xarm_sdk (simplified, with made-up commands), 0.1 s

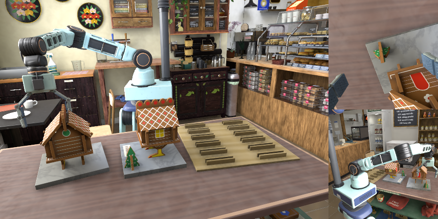R 528 -324 142, 16 7 -98, -37 93 0, 138. Base. Camera 1284 114 427, -95 0 -31, 1 100 -4
arm.set_servo_cartesian([528.3, -323.7, 141.7, 179.8, 10.2, -158.4])
arm.set_gripper_position(848)
base.move(0.0, 0.0, 0.0)

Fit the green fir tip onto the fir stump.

arm.set_servo_cartesian([497.5, -329.2, 171.7, 179.7, 10.0, -158.4])
base.move(0.0, -0.1, 0.0)
